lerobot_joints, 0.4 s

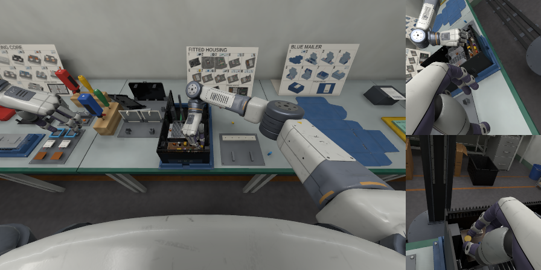R joints 72 3 -87 58 118 -106 -80, 433 10 107, -33 -31 -89, -83 55 12, 0, tips 15 37 124, 16 58 126, 7 44 65, -10 42 58, -22 41 52. L joints 57 92 -48 101 129 -89 -74, 389 430 278, 0 0 -100, -9 100 0, 54, tips 15 -12 124, 24 -81 126, 6 -82 126, -10 -40 66, -21 -39 59. Torso joints 678. Base. Head 0 54. Camera 123 0 614, 58 0 -81, 0 -100 0
{"right_j1.pos": 72.2, "right_j2.pos": 3.3, "right_j3.pos": -86.7, "right_j4.pos": 58.0, "right_j5.pos": 118.2, "right_j6.pos": -106.3, "right_j7.pos": -80.0, "right_grip.pos": 0, "right_thumb_x.pos": 15.2, "right_thumb_y.pos": 36.9, "right_thumb_z.pos": 124.4, "right_index_x.pos": 16.5, "right_index_y.pos": 58.4, "right_index_z.pos": 125.7, "right_middle_x.pos": 6.6, "right_middle_y.pos": 44.1, "right_middle_z.pos": 64.8, "right_ring_x.pos": -10.0, "right_ring_y.pos": 41.7, "right_ring_z.pos": 57.9, "right_little_x.pos": -21.6, "right_little_y.pos": 40.6, "right_little_z.pos": 52.3, "left_j1.pos": 57.1, "left_j2.pos": 92.2, "left_j3.pos": -47.9, "left_j4.pos": 100.6, "left_j5.pos": 128.6, "left_j6.pos": -88.5, "left_j7.pos": -73.6, "left_grip.pos": 57, "left_thumb_x.pos": 14.9, "left_thumb_y.pos": -12.1, "left_thumb_z.pos": 124.2, "left_index_x.pos": 23.7, "left_index_y.pos": -81.4, "left_index_z.pos": 125.6, "left_middle_x.pos": 6.0, "left_middle_y.pos": -81.6, "left_middle_z.pos": 125.5, "left_ring_x.pos": -9.6, "left_ring_y.pos": -39.9, "left_ring_z.pos": 66.0, "left_little_x.pos": -21.1, "left_little_y.pos": -39.5, "left_little_z.pos": 59.1, "t1.pos": 678.2, "forward.pos": 0.0, "left.pos": 0.0, "turn_left.pos": 0.0, "pan.pos": 0.1, "tilt.pos": 54.4}

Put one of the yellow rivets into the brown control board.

{"right_j1.pos": 72.4, "right_j2.pos": 3.4, "right_j3.pos": -86.5, "right_j4.pos": 58.3, "right_j5.pos": 118.4, "right_j6.pos": -106.5, "right_j7.pos": -79.7, "right_grip.pos": 0, "right_thumb_x.pos": 15.1, "right_thumb_y.pos": 42.9, "right_thumb_z.pos": 122.9, "right_index_x.pos": 16.5, "right_index_y.pos": 53.4, "right_index_z.pos": 124.7, "right_middle_x.pos": 6.6, "right_middle_y.pos": 44.1, "right_middle_z.pos": 67.2, "right_ring_x.pos": -10.0, "right_ring_y.pos": 41.6, "right_ring_z.pos": 58.9, "right_little_x.pos": -20.9, "right_little_y.pos": 40.0, "right_little_z.pos": 54.4, "left_j1.pos": 57.1, "left_j2.pos": 92.2, "left_j3.pos": -47.9, "left_j4.pos": 100.6, "left_j5.pos": 128.6, "left_j6.pos": -88.5, "left_j7.pos": -73.6, "left_grip.pos": 56, "left_thumb_x.pos": 14.7, "left_thumb_y.pos": -12.1, "left_thumb_z.pos": 124.2, "left_index_x.pos": 23.4, "left_index_y.pos": -82.1, "left_index_z.pos": 125.5, "left_middle_x.pos": 6.0, "left_middle_y.pos": -81.4, "left_middle_z.pos": 125.5, "left_ring_x.pos": -9.7, "left_ring_y.pos": -40.0, "left_ring_z.pos": 65.5, "left_little_x.pos": -20.9, "left_little_y.pos": -39.5, "left_little_z.pos": 59.2, "t1.pos": 678.3, "forward.pos": 0.0, "left.pos": 0.2, "turn_left.pos": 0.0, "pan.pos": 0.0, "tilt.pos": 54.3}
